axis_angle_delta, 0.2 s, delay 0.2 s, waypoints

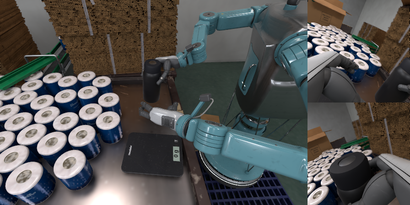R 569 248 188, 34 80 -49, 92 -39 0, 67, tips 14 7 124, 21 88 125, 4 90 125. L 497 387 179, 31 -86 -41, -94 -34 0, 96, tips 15 12 123, 21 -106 124, 4 -106 125. Camera 408 781 565, 20 -71 -68, -96 -28 1

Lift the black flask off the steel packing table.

right position: -3.8 5.6 0.5; rotation: 0.00 0.01 1.00 11.8; gripper: 5.2; thumb: 0.5 4.2 -0.9; index: -0.1 -2.9 -0.4; middle: 0.0 -1.7 -0.2
left position: -0.1 0.0 0.0; rotation: 0.07 -0.99 0.16 0.1
